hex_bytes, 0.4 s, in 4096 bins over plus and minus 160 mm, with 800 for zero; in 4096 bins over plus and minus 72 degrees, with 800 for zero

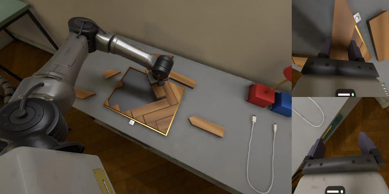R 427 485 -238, 44 88 20, 42 0 -91, 94. L 53 585 387, -9 97 24, 95 1 32, 48. Base. Head 56 63. Camera 651, 0 89 45, 100 0 0

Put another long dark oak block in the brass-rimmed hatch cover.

8008008008008008000007F77FC8187F87FC7F0981800800800800800
